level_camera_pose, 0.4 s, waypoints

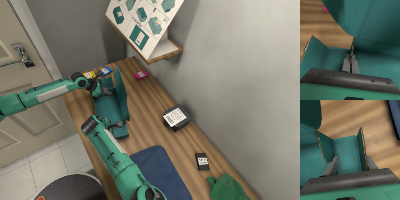R -84 785 322, 37 90 22, 37 8 -93, 69. L -154 775 590, 65 72 24, 33 2 -94, 2. Base. Camera 803, 10 81 58, 99 -13 0
R479696330537590522537508407069 L461694397565572524533502406002 B500500500

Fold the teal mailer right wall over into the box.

R479698331533592520536507407070 L462695397566571524533502406000
